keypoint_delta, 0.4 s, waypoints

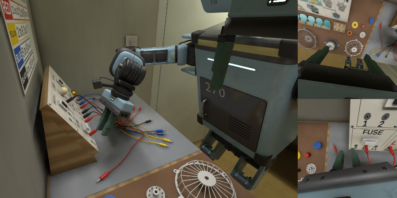R -127 309 427, -40 87 -28, -69 -8 72, 22. L 147 72 194, 0 100 0, -48 0 88, 110. Base. Camera 441, 3 41 91, 100 -7 0

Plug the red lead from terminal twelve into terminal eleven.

R520588455505477460498483452 L500500500499499500499499500 B500500500
